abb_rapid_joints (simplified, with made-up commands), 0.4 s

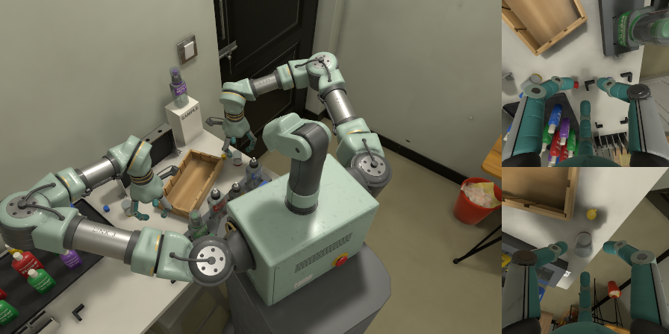R joints 101 24 -110 95 -107 88 -69, 512 -100 981, 0 0 -100, 37 -93 0, 62, tips 0 -39 147, 34 19 147, -34 19 146. L joints 119 54 -118 130 -106 94 -101, 364 257 1042, -5 2 -100, -79 -61 3, 41, tips 0 29 146, 25 -14 146, -24 -14 146. Torso joints 415. Base. Camera -306 306 1958, 56 -31 -77, -51 -86 -2
T_ROB_R: MoveAbsJ [100.6,24.0,-109.9,95.5,-107.3,87.8,-68.9], v10, fine, tool0;
T_ROB_R: g_MoveTo 61.5;
T_ROB_R: Set_thumb [0.0,-38.9,146.6];
T_ROB_R: Set_index [33.7,19.4,146.9];
T_ROB_R: Set_middle [-33.6,18.9,146.4];
T_ROB_L: MoveAbsJ [119.0,54.1,-118.4,130.0,-105.7,93.9,-100.9], v10, fine, tool0;
T_ROB_L: g_MoveTo 41.0;
T_ROB_L: Set_thumb [0.0,28.6,146.3];
T_ROB_L: Set_index [24.7,-14.5,146.4];
T_ROB_L: Set_middle [-24.5,-14.2,146.2];
Set_torso [414.7];
Set_base [0.0,0.0,0.0];

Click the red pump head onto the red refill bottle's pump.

T_ROB_R: MoveAbsJ [100.6,24.0,-109.9,95.4,-107.3,87.8,-69.0], v10, fine, tool0;
T_ROB_R: g_MoveTo 61.9;
T_ROB_R: Set_thumb [0.0,-38.6,147.2];
T_ROB_R: Set_index [34.0,19.5,146.9];
T_ROB_R: Set_middle [-33.8,19.2,146.1];
T_ROB_L: MoveAbsJ [109.3,61.1,-120.7,123.9,-115.4,92.5,-66.3], v300, fine, tool0;
T_ROB_L: g_MoveTo 41.1;
T_ROB_L: Set_thumb [0.0,28.7,146.3];
T_ROB_L: Set_index [24.9,-14.4,146.4];
T_ROB_L: Set_middle [-24.5,-14.4,146.1];
